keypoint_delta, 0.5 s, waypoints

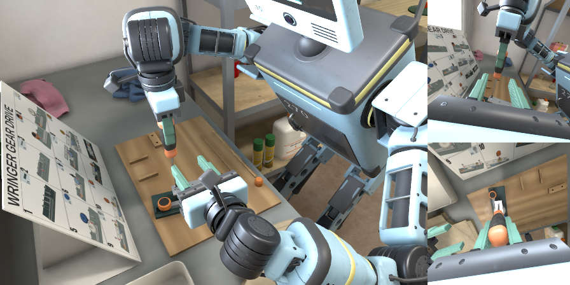R -118 434 562, 1 100 1, -36 0 93, 29. L -65 440 461, -48 7 88, 88 1 48, 44. Base. Camera 1466, -3 64 77, 100 4 0

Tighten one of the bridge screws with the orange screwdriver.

R500507500482500524517501474 L500500500 B500500500
